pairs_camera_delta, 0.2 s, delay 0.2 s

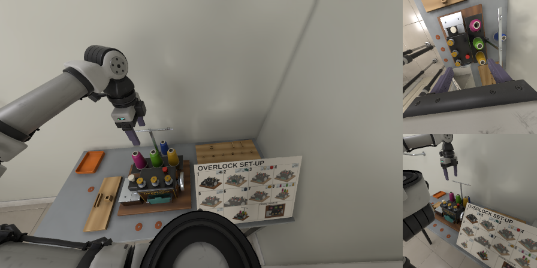R -213 -7 479, -1 69 73, -10 -72 68, 80. Base. Camera 716, 0 -69 -72

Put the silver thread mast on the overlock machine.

position x=+0 y=+2 z=-1 rotation rx=-0.3 ry=+0.1 rz=-0.2
